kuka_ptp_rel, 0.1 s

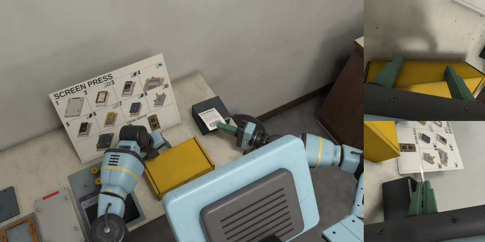R joints 100 62 -79 112 -27 -13 17, 639 -195 110, 80 60 -5, 7 -1 100, 0. L joints 126 12 -91 51 109 -76 38, 673 40 46, 1 -38 -93, 1 -93 38, 75. Torso joints 292. Base. Camera 125 203 1148, 49 -23 -84, -45 -89 -2

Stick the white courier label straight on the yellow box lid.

R: PTP_REL {A1 1.08, A2 -1.27, A3 -1.77, A4 2.27, A5 1.64, A6 -2.99, A7 -1.83}
R: GRIP(0.2)
L: PTP_REL {A1 0.01, A2 0.03, A3 0.00, A4 0.05, A5 0.00, A6 0.01, A7 0.02}
